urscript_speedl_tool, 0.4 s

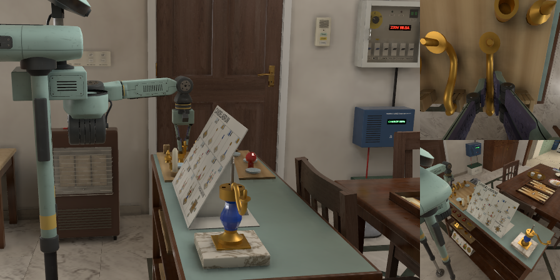R -102 467 2077, 0 100 0, -99 0 -17, 11. Base. Camera 515, 0 21 98, 100 -2 0

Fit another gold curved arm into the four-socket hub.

speedl(in_tool([0.029, 0.004, -0.096, 0.00, 0.00, 0.00]), a=5)
rq_move(255)
set_base([0.000, 0.000, 0.000])
